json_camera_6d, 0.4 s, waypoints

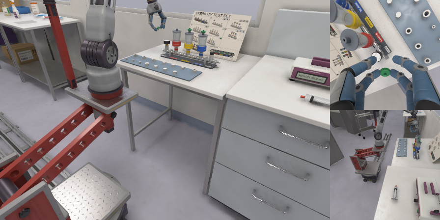R -41 -544 1297, 25 81 53, -92 37 -14, 35, tips 19 -26 146, 18 25 147, -18 18 148, -18 -18 148. Base. Camera 1316, 0 -83 -55
{"arm": {"position": [-0.041, -0.544, 1.297], "rotation": [0.311, 0.451, -0.837, -0.918, 0.371, -0.141], "gripper": 0.035, "thumb": [0.019, -0.026, 0.146], "index": [0.018, 0.025, 0.147], "middle": [-0.018, 0.018, 0.148], "ring": [-0.018, -0.018, 0.148]}, "base": [0.000, 0.000, 0.000]}

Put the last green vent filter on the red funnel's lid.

{"arm": {"position": [0.022, -0.560, 1.256], "rotation": [-0.104, 0.615, -0.782, -0.976, 0.088, 0.198], "gripper": 0.035, "thumb": [0.019, -0.026, 0.147], "index": [0.018, 0.025, 0.147], "middle": [-0.018, 0.009, 0.145], "ring": [-0.018, -0.010, 0.145]}, "base": [0.000, 0.000, 0.000]}
